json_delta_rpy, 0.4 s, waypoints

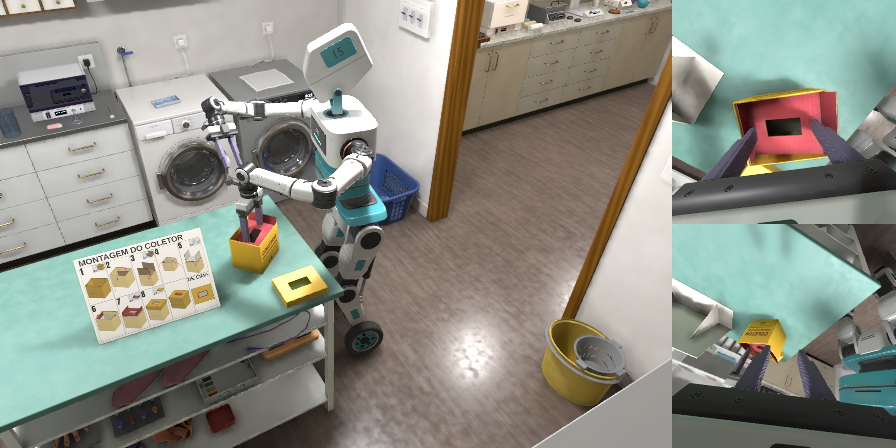R 497 -58 260, -16 66 -73, -88 -42 -20, 50. L 487 253 144, 0 0 -100, -62 -79 0, 100. Base. Camera 687 1789 1348, -26 -75 -61, -95 32 1

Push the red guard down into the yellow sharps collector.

{"right": {"position": {"x": 0.2, "y": 0.3, "z": 0.0}}, "left": {"position": {"x": -0.3, "y": -0.9, "z": -23.0}}, "base": {"forward": 0.0, "left": 0.1, "turn_left": 0.0}}
